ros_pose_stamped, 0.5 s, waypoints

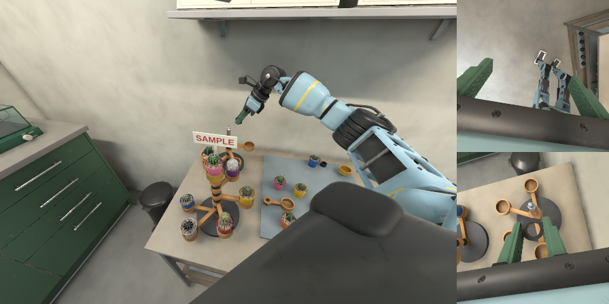R 631 -401 275, 39 38 -84, 70 -72 0, 29. L 334 396 420, 0 0 -100, 26 -97 0, 110. Base. Head -32 40. Camera 150 -45 591, 65 -41 -64, -53 -85 0
right_pose: {position: {x: 0.6309, y: -0.4007, z: 0.2748}, orientation: {x: -0.888, y: -0.360, z: -0.265, w: 0.105}}
right_gripper: {position: 0.0288}
left_pose: {position: {x: 0.3343, y: 0.3963, z: 0.4201}, orientation: {x: 0.991, y: 0.131, z: 0.001, w: 0.001}}
left_gripper: {position: 0.1100}
base: {forward: 0.0000, left: 0.0000, turn_left: 0.000}
head: {pan: -0.559, tilt: 0.698}

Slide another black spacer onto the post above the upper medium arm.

right_pose: {position: {x: 0.6599, y: -0.3712, z: 0.2647}, orientation: {x: -0.888, y: -0.360, z: -0.266, w: 0.106}}
right_gripper: {position: 0.0170}
left_pose: {position: {x: 0.3342, y: 0.3960, z: 0.4203}, orientation: {x: 0.991, y: 0.131, z: 0.001, w: 0.001}}
